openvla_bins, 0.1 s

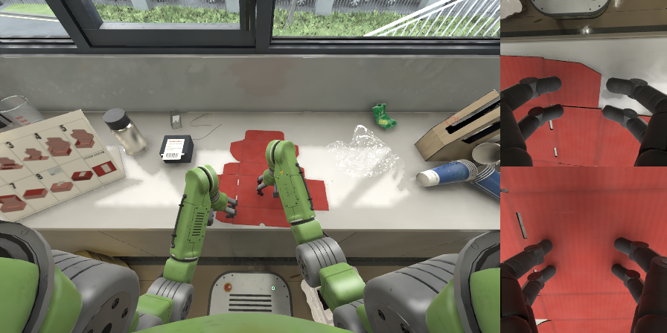R 93 98 805, 0 55 84, -100 -5 3, 72, tips 18 -44 146, 18 44 146, -18 44 147, -18 -45 146. L -114 178 757, 9 55 83, -99 0 11, 46, tips 18 31 131, 18 -31 131, -18 -31 131, -18 31 131. Base. Head 1 56. Camera 740, 0 -56 -83

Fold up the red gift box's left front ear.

128 128 128 128 128 128 150 128 128 128 128 128 128 128 128 128 128 128 128 128 128 128 128 128 128 93 128 128 128 128 128 128 128 128 128 128 128 128 128 128 128 128 128
